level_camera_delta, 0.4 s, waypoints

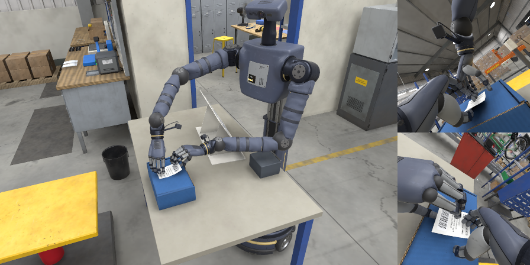R -210 799 1037, -1 99 11, 2 11 -99, 55, tips 15 12 125, 21 82 125, 4 82 125, -12 82 122, -28 84 109. L -141 779 1032, -69 65 -32, 59 76 27, 42, tips 16 -18 124, 21 -75 126, 4 -75 125, -13 -75 121, -27 -78 109. Base. Camera 1720, -2 51 86, 100 5 0

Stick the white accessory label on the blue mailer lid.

R500507502502500500502t500500500i500501501m499503502r500500500l500500500 L503498500501500500499t500500500i500499500m500500500r500501500l500501500 B500500499
